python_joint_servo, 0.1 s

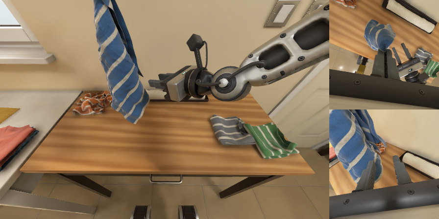R joints 139 21 -144 131 -18 -37 -32, 440 22 1064, 62 72 -32, 76 -65 1, 34. L joints 147 26 -106 82 -55 98 66, 423 117 1271, 28 0 -96, 22 -97 7, 2. Torso joints 385. Base. Head 0 46. Camera 121 0 1260, 70 0 -72, 0 -100 0
right.servo_j([2.425, 0.358, -2.510, 2.293, -0.313, -0.645, -0.552])
right.gripper.move(0.034)
left.servo_j([2.567, 0.455, -1.848, 1.431, -0.956, 1.716, 1.161])
left.gripper.move(0.002)
torso.move(0.385)
base.move(0.000, 0.000, 0.000)
head.move(0.000, 0.799)

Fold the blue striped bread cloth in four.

right.servo_j([2.400, 0.354, -2.497, 2.270, -0.330, -0.646, -0.553])
right.gripper.move(0.031)
left.servo_j([2.566, 0.455, -1.848, 1.430, -0.957, 1.716, 1.160])
